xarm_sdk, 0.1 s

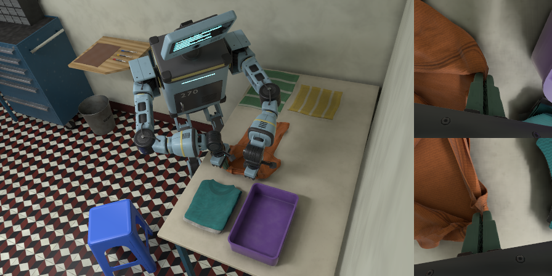R 479 -5 824, -4 19 -98, 68 -72 -16, 3. L 589 96 823, -20 4 -98, 68 -71 -17, 3. Base. Camera 1538 -258 2118, -70 12 -70, 30 94 -13
right.set_servo_cartesian([479.4, -4.5, 824.3, -170.6, -5.7, 42.4])
right.set_gripper_position(22)
left.set_servo_cartesian([588.5, 96.0, 823.3, -170.3, 6.5, 44.8])
left.set_gripper_position(22)
base.move(0.0, 0.0, 0.0)

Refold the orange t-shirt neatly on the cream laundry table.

right.set_servo_cartesian([485.9, -10.5, 813.5, -171.0, -5.9, 42.5])
right.set_gripper_position(0)
left.set_servo_cartesian([594.2, 90.0, 812.4, -170.7, 6.3, 44.7])
left.set_gripper_position(0)
